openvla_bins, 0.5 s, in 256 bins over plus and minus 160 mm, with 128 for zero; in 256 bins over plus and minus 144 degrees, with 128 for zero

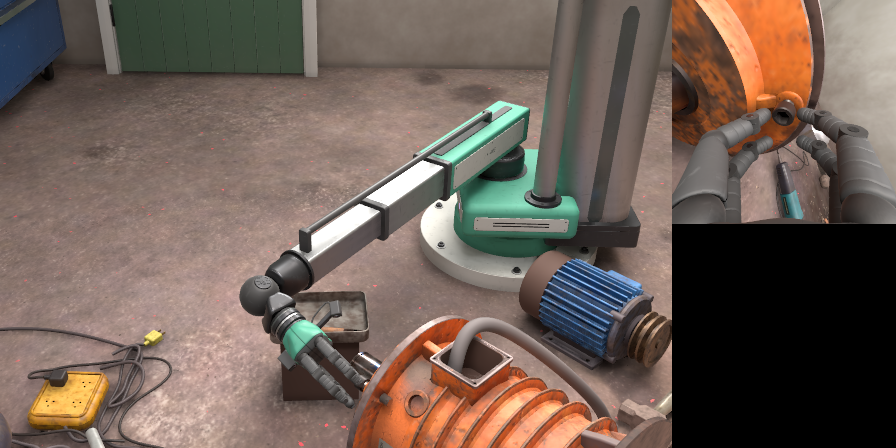R 26 276 1320, 66 60 -45, -26 -38 -89, 28, tips 19 -22 147, 18 22 147, -18 22 147, -18 -22 147. Camera 1184, -1 -86 -51

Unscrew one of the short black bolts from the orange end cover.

129 128 129 132 132 126 43 128 131 127 128 125 128 128 120 128 128 135 128
